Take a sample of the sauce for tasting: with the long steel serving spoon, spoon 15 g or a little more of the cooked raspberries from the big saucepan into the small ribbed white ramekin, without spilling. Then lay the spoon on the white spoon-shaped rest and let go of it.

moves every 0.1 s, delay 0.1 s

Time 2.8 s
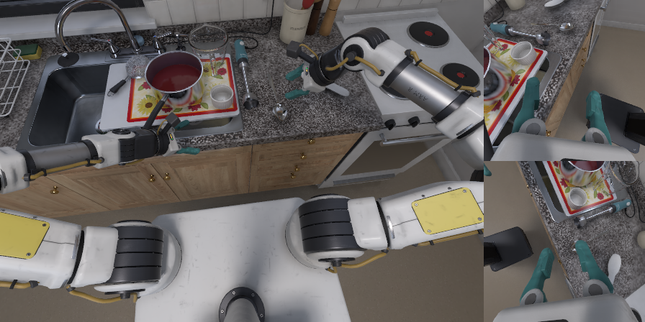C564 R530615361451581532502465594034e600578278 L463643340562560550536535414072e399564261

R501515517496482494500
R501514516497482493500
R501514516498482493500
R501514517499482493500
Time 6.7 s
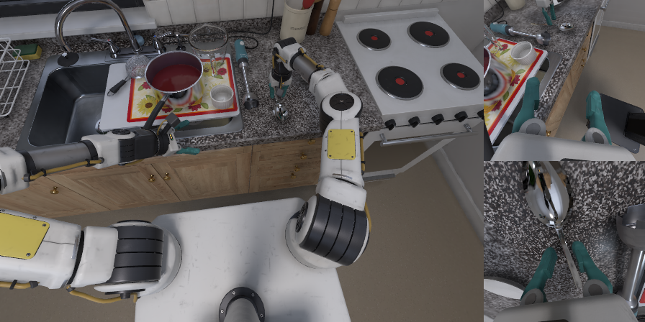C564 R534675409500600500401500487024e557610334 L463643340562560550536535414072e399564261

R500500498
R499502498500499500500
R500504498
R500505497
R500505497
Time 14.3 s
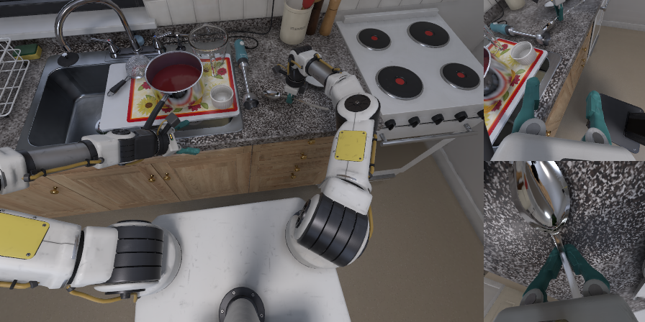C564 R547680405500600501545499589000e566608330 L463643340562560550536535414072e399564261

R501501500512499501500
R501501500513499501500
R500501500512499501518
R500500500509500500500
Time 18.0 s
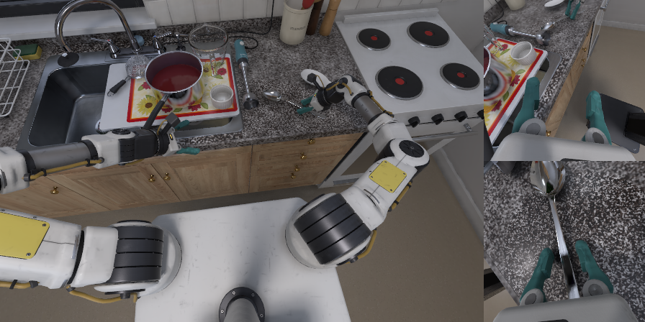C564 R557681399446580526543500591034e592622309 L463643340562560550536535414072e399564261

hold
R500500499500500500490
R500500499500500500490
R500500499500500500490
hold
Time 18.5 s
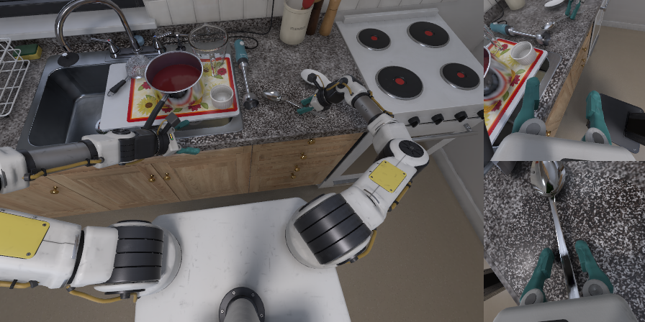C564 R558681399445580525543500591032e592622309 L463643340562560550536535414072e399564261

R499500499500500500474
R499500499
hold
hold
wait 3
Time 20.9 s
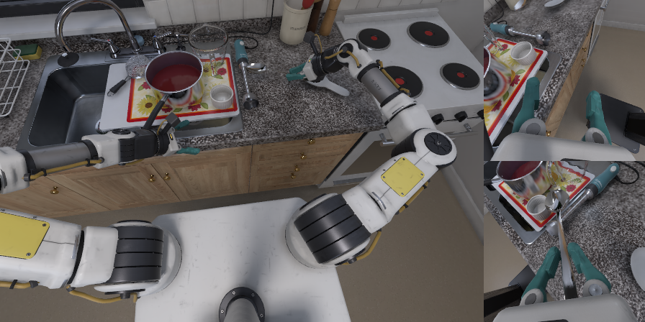C564 R537640400433566534545500589012e595609307 L463643340562560550536535414072e399564261

R455476501501502501500
R453481502
R451486502501502500500
R450491502500502500500
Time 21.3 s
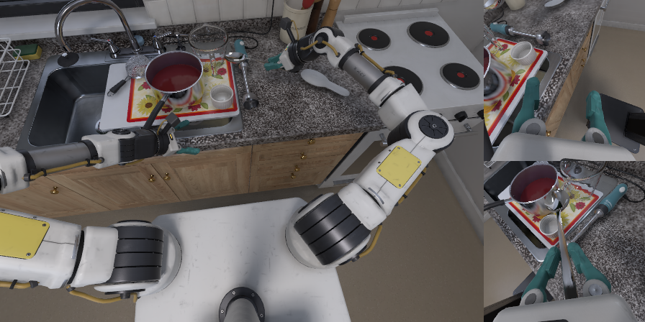C564 R518631402434566536548500588012e590602313 L463643340562560550536535414072e399564261

R448495502500503500500
R447497502500503500500
R447499502
R447501502501502500500e466485519
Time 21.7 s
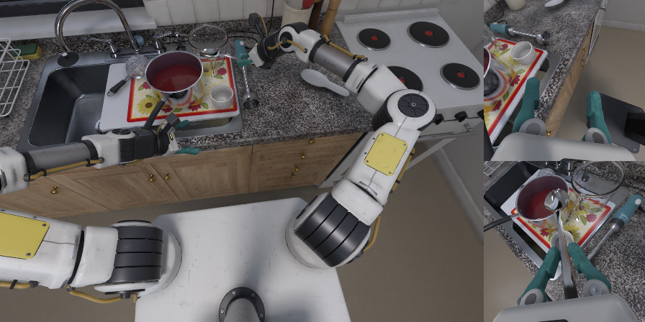C564 R496630403435566538551501586012e580595321 L463643340562560550536535414072e399564261

R448503502501503500500e463486518
R448505502500503499500
R449507502500503499500
R449509502
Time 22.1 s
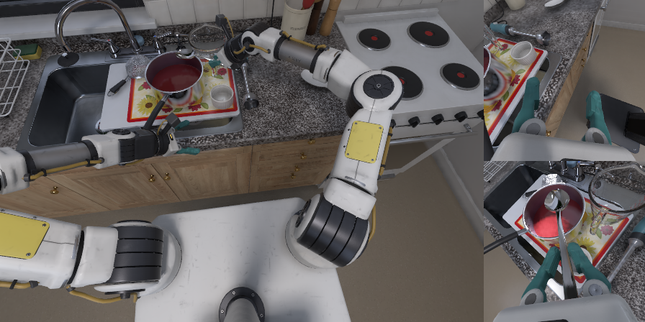C564 R474632404437567539554501584012e565591329 L463643340562560550536535414072e399564261

R452509502500502499500
R470506501
R490502500501501500500
R501499499
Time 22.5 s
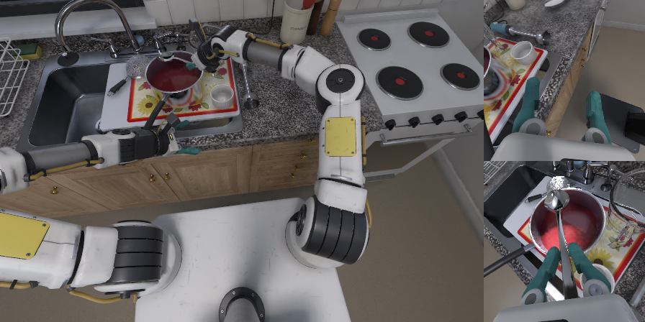C564 R458635405439568541556500583012e550591333 L464644340562560550536535414072e400564261

hold
hold
hold
hold
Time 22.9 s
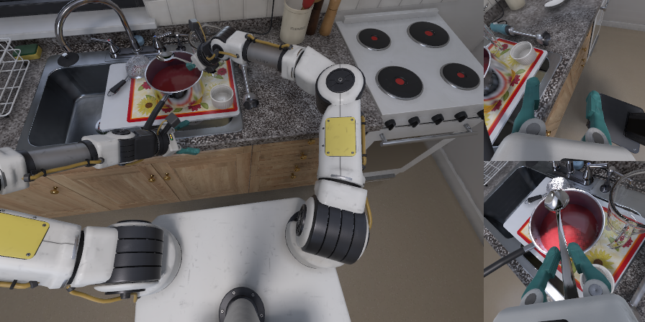C564 R458635405439568541556500583012e549591333 L463643340562560550536535414072e399564261

R502500500
hold
hold
hold
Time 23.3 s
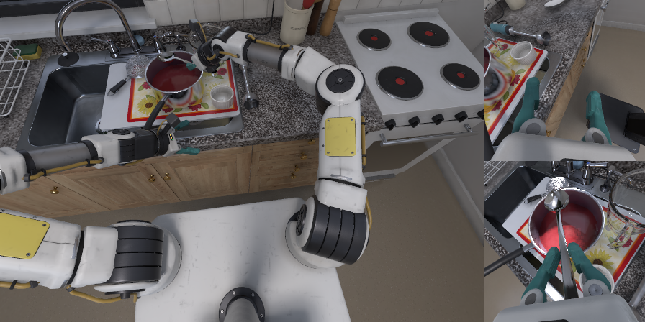C564 R458635405439568541556500583012e549591333 L463643340562560550536535414072e400564261

hold
R496510502498501497500
R491521505496501494500
R489526507496500493500
R489525508496500493500
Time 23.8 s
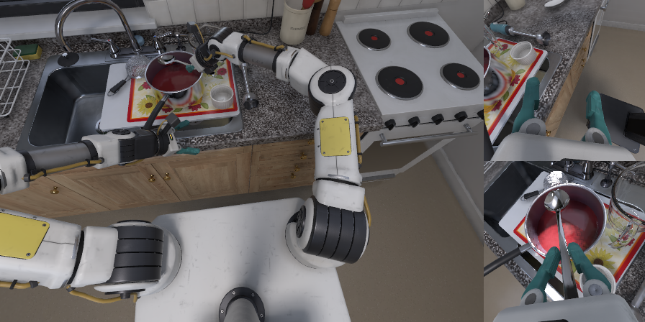C564 R456640407442572539556500583012e544593335 L463643340562560550536535414072e399564261

R491523506496501494500
R492521504497501495500
R494518503498500495500
R495515503498500496500
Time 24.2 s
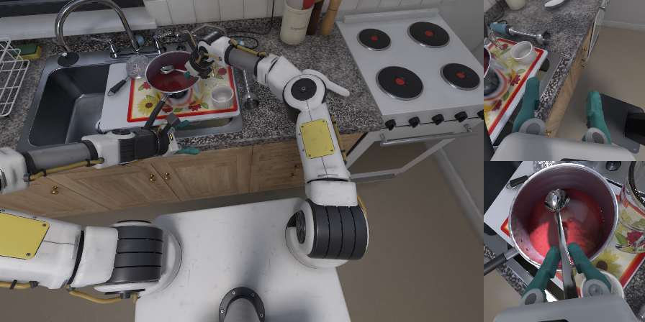C564 R452650410449579534557501582012e533600335 L463643340562560550536535414072e400564261

R496513502498500497500
R497510502499500498500
hold
R501500499501500501500
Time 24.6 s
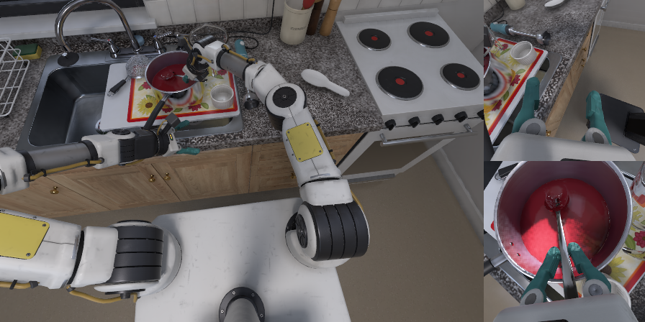C564 R450656411453582532556500583012e525605334 L464643340562560550536535414072e400564261

R506495497505501506500
R509492494509500513500
R510491492511500516500
R509492493511500517500
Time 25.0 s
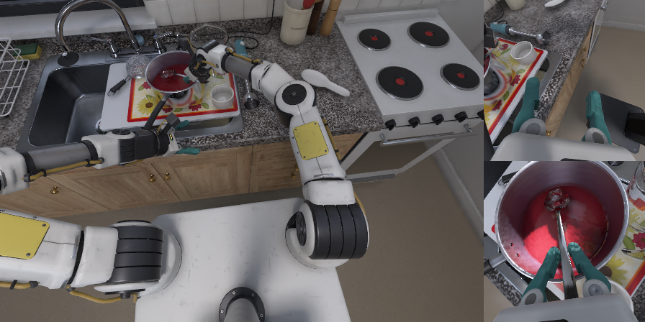C564 R452655410445574539557499582012e538602336 L464643340562560550536535414072e400564261

R506493495511499517500
R504493496510499517500
R503490496509500515500
R506487494508500512500e498466495
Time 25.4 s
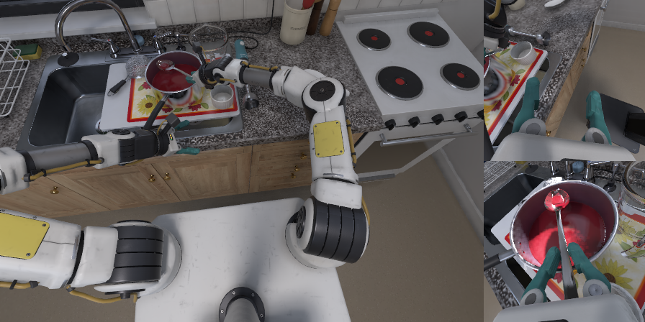C564 R453652409431555548557500582012e547602336 L463643340562560550536535414072e400564261

R522489488505499507500e501455491
R539493483
R547498479
R549499478
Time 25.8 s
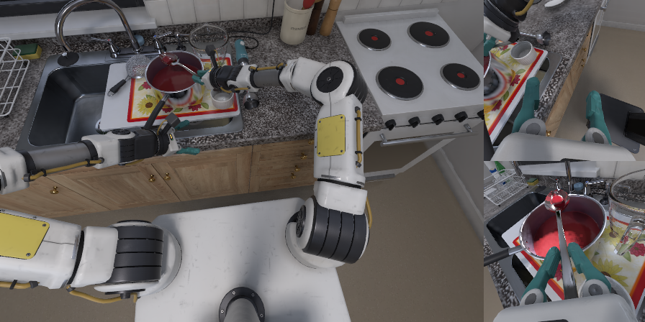C564 R465648404426543551557500582012e553584330 L464643340562560550536535414072e400564261

R548499479
R546499479
R546499479
R546499479
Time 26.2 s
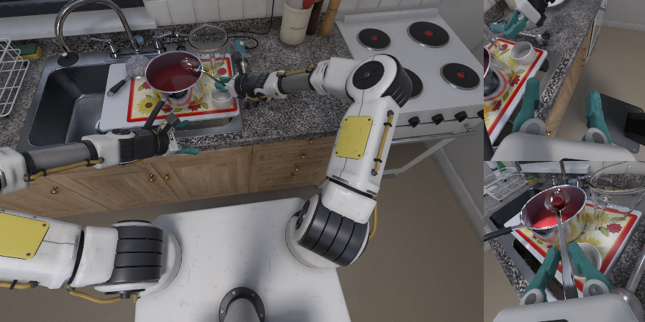C564 R482648397426543551557500582012e563579325 L463643340562560550536535414072e399564261

R546500480499500499500
R543501481
R536505484498500497500
R529509486497499495500
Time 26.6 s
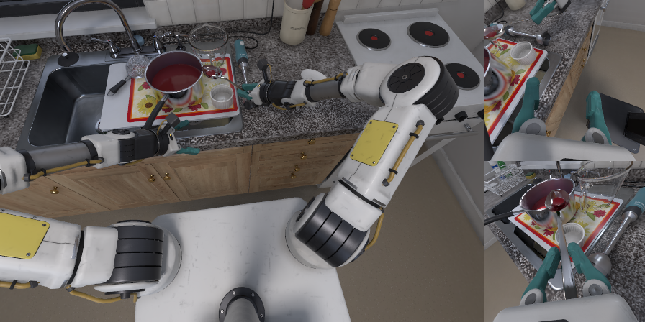C564 R500648389426544551557500582012e573572316 L463643340562560550536535414072e399564261

R519512490496499493500
R512512492495500492500
R506507495493500489500
R502500497491500487500
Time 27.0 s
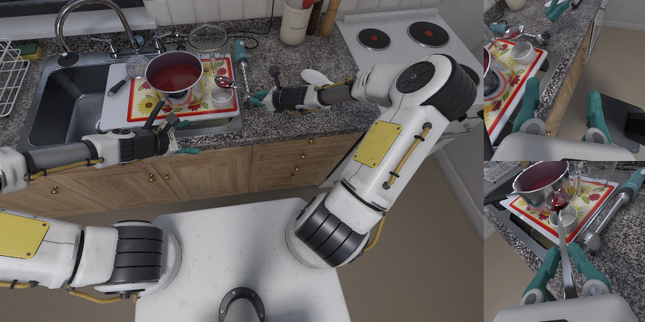C564 R510653385430553548557500582012e572568313 L463643340562560550536535414072e399564261

R499492500490500485500
R496487501490500485500
R494484503490500484500
R493482504490500484500
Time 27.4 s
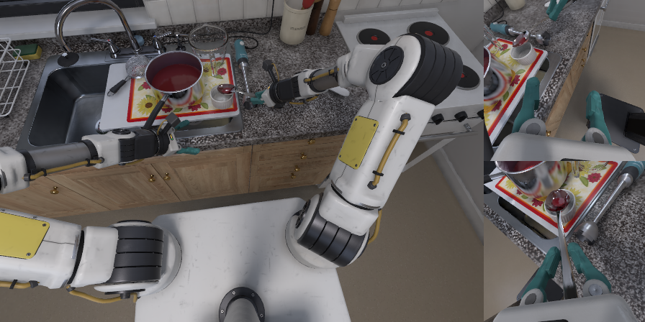C564 R510652385442572539557501582012e556558312 L463643340562560550536535414072e399564261

R491480506490500484500
R489480507490500484500
R488481508490500484500
R488483508491500485500
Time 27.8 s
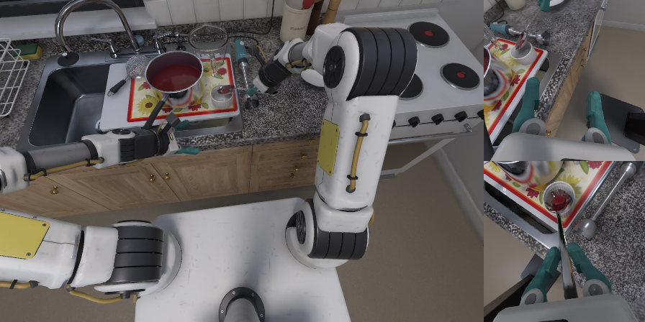C564 R506644387462589525557501582012e535554310 L463643340562560550536535414072e400564261

R489487507493500488500
R492491505495500491500
hold
R499498500
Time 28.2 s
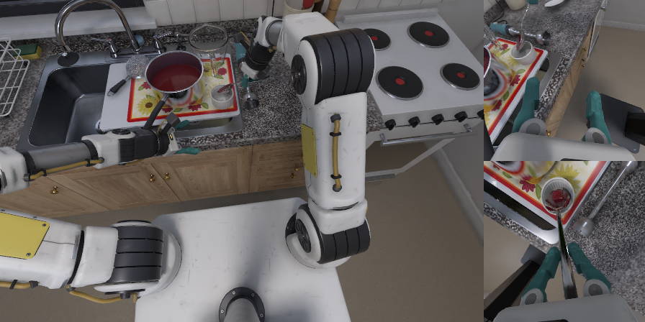C564 R502639390477596516557500582012e528557311 L463643340562560550536535414072e400564261

hold
hold
hold
R501499499500500500500
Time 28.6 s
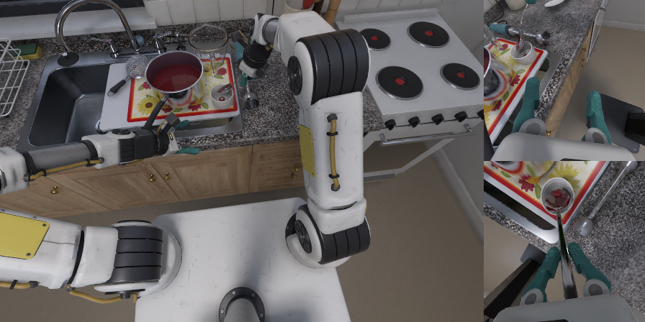C564 R502639390477596516557500582012e528557311 L463643340562560550536535414072e400564261

hold
hold
R505495496503499505500
R510491494507499511500
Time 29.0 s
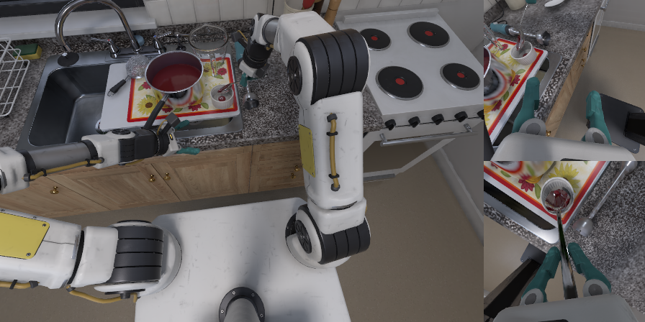C564 R502639390478596516557500582012e528557311 L463643340562560550536535414072e400564261

R512489493510500515500
R510488493510500516500
R504488497510500515500
R498488500510500515500
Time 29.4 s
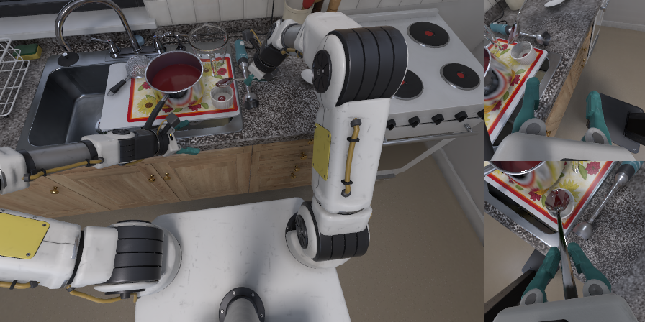C564 R505635388461588527556500583012e536551306 L463643340562560550536535414072e399564261

R487491505508500512500
R475493509506500509500
R462496513
R453499515
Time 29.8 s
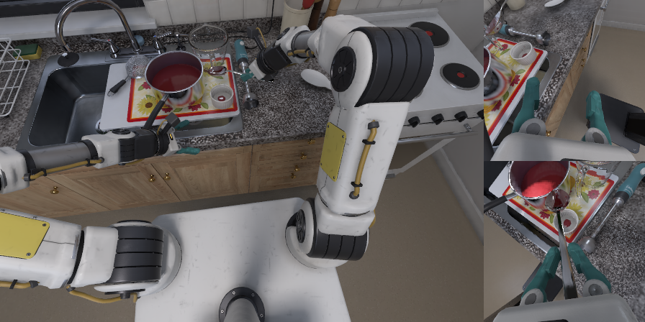C564 R500632390447577536556500583012e540551306 L463643340562560550536535414072e399564261

R448500516
R447501517
R448501517
R450503516501500500500
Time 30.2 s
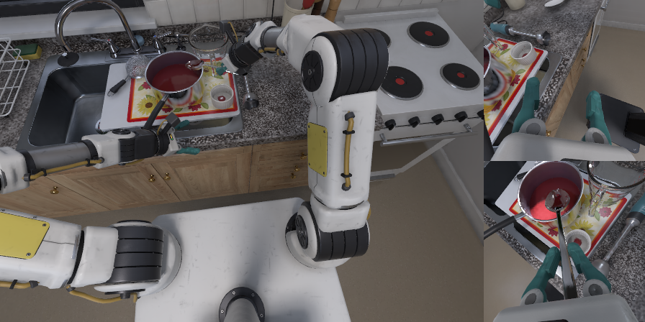C564 R480632397446576536556500583012e531557312 L463643340562560550536535414072e400564261

R455509515500500499500
R461515514
R470523513500500499500
R477529513500501498500
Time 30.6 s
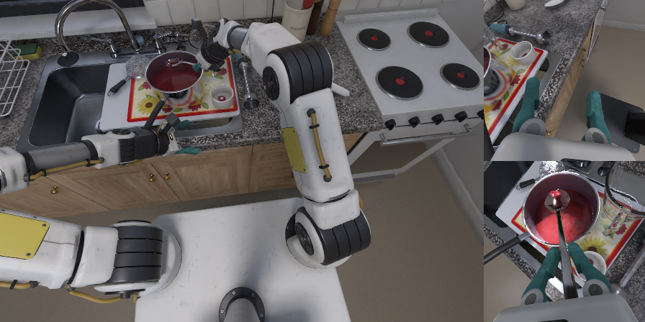C564 R462636404447577535556501583012e519567319 L463643340562560550536535414072e400564261

R482530511499501498500
R485528508499500498500
R489524506499500497500
R493519504499500497500
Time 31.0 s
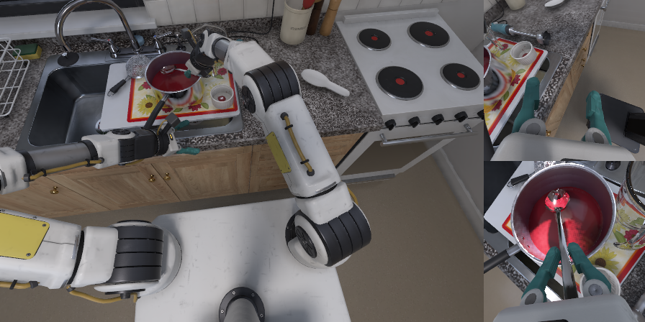C564 R453648409449579534556501583012e512582324 L463643340562560550536535414072e400564261

R495515503498500497500
R497512502498500497500
R498508501
hold
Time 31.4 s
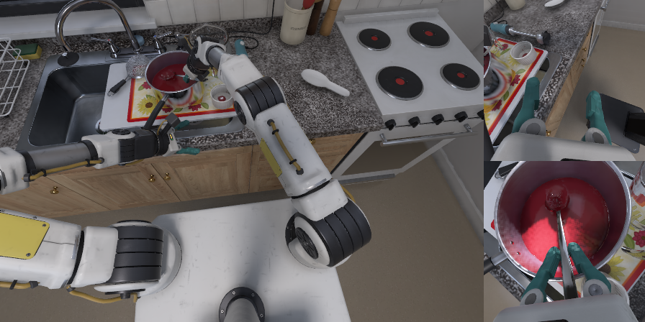C564 R450656411453583531556500583012e508592326 L464643340562560550536535414072e400564261

R504496497504500506500
R509492494508500512500
R510490493511500516500
R509492493511500517500
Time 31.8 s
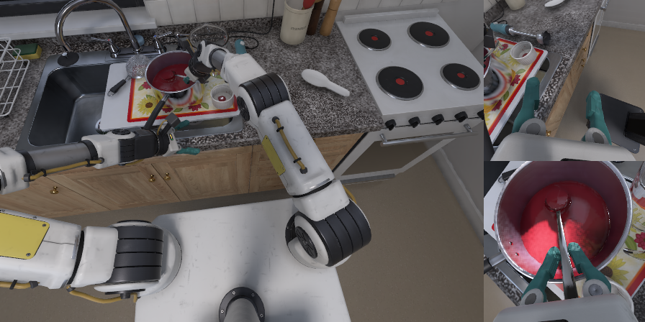C564 R451656411447577536556500583012e512587326 L464643340562560550536535414072e400564261

R506495494511500517500
R504495496511499516500
R504489497510499515500
R507483498509500514500
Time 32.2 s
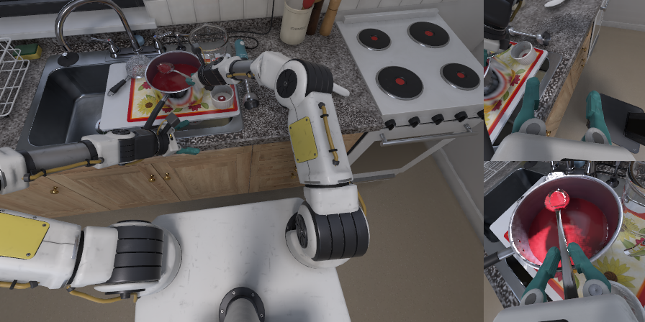C564 R453654408432557546556500583012e532585332 L463643340562560550536535414072e400564261

R521484493506500510500
R537490487
R546496482
R548499481
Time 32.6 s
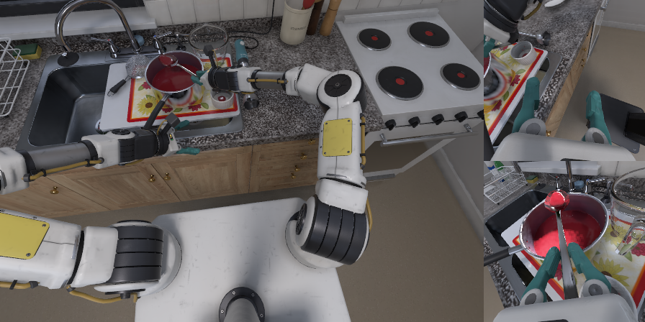C564 R461649405426544551557499583012e555595333 L463643340562560550536535414072e400564260

R548499481
R548499481
R548500480499500500500
R548500480
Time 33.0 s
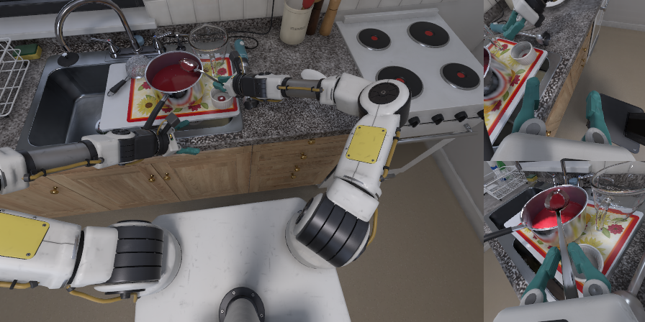C564 R480648398426544551556499583012e574594325 L463643340562560550536535414072e399564261

R547500481
R546501482499499500500
R539505483498499498500
R532509486497500496500
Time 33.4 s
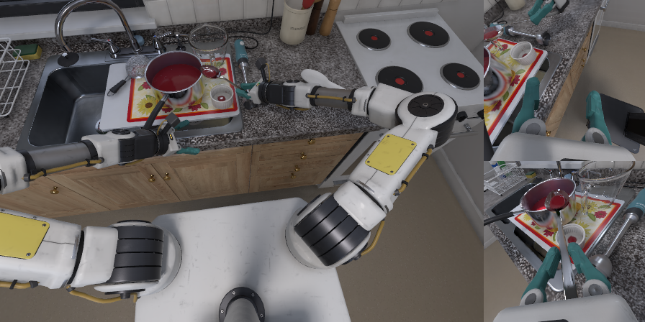C564 R500648390426544551556500583012e587590314 L463643340562560550536535414072e399564261

R522512489495500494500
R514514492494500493500
R507509494493500490500
R504502496491500488500
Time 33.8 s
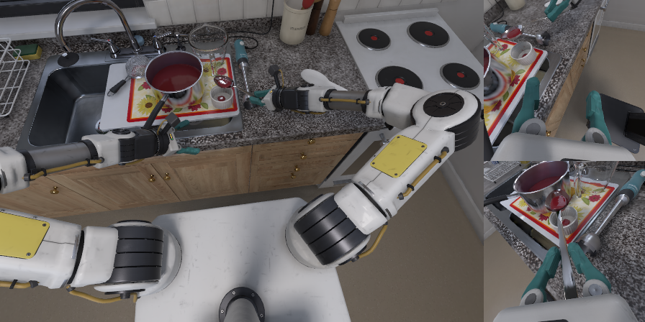C564 R510654385431555547556500583012e584579310 L463643340562560550536535414072e399564261

R501494498490500486500e448450506
R498488501490500485500e438453503
R495484503490500484500e433460500
R493482505490500484500
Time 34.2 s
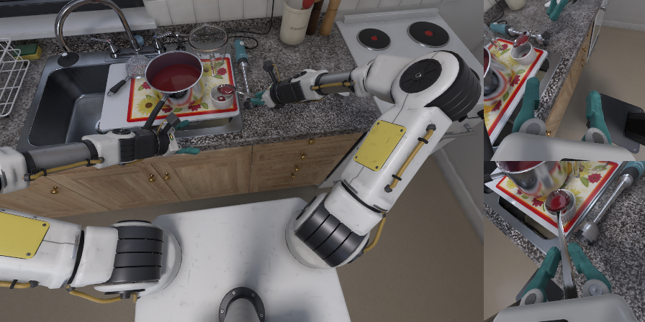C564 R510652385442571539556500583012e568564312 L463643340562560550536535414072e399564261

R491480506490500484500
R490479507490500484500
R489480508490500484500
R489482508490501484500
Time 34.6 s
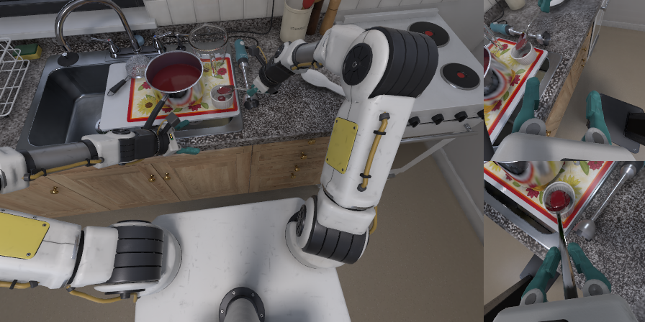C564 R507645387459587527555500583012e545555311 L463643340562560550536535414072e400564261

R490486507492501487500
R493490505494501491500
R496494502497500495500
R499497500499500498500
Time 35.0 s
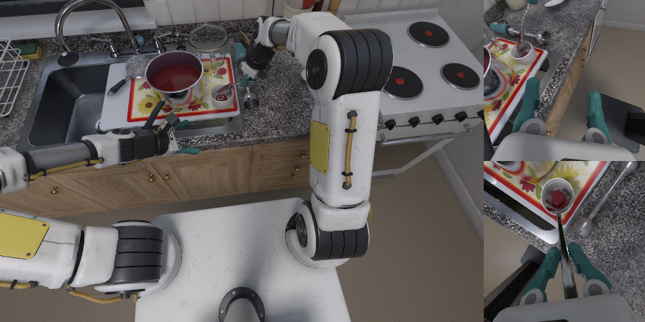C564 R503639390476596516556500583012e534557313 L463643340562560550536535414072e400564261

R501499499
hold
hold
hold
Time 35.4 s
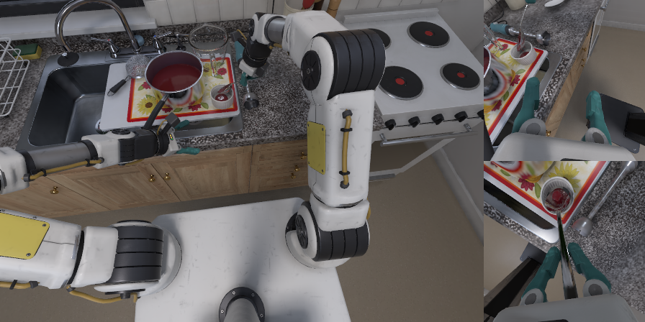C564 R502639391478596515556500583012e533557313 L463643340562560550536535414072e400564261

hold
R506495495504500507500
R511491492509500513500
R512488491511500516500
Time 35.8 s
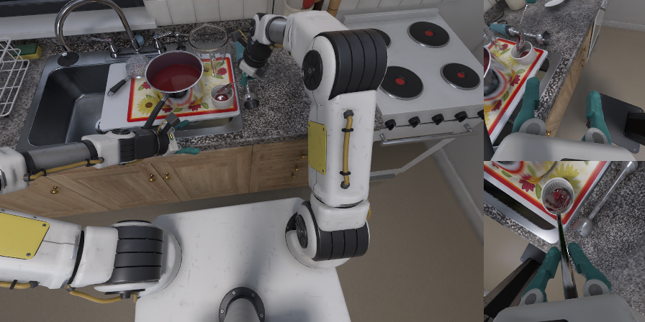C564 R503638390475595517556500583012e535556312 L464643340562560550536535414072e400564261

R509489493510500516500
R503489498510500516500
R496489502510500514500
R485490506508500511500
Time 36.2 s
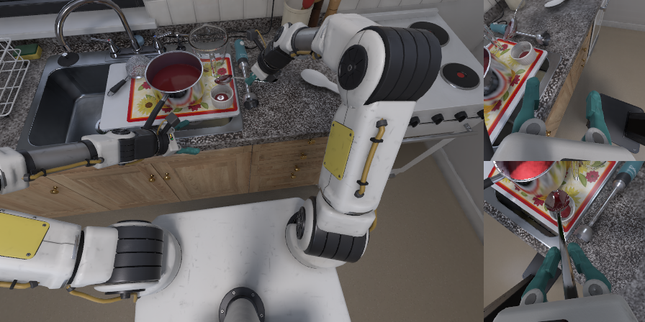C564 R506634388455584531556500583012e544551306 L463643340562560550536535414072e399564261

R473493509505500508500
R460497513503500504500
R451500515
R447501517
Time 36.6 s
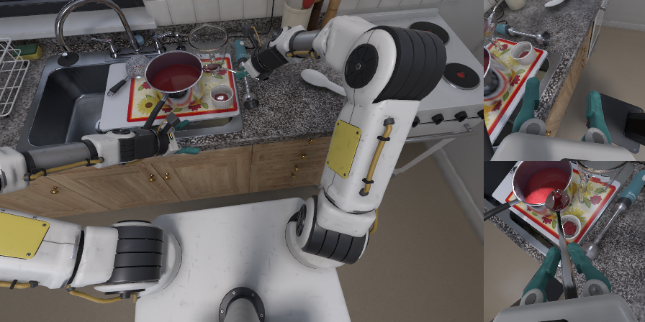C564 R495632392446576537556500583012e545553308 L463643340562560550536535414072e399564261

R447500517
R448501516500500500500
R451503516
R456510515500500499500
